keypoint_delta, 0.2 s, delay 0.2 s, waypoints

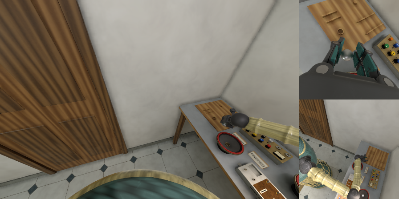R 605 644 487, 36 76 54, 84 0 -55, 37. Base. Camera 778, 0 65 76, 100 0 0

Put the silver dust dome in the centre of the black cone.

R478489402509502495499502497 B500500500
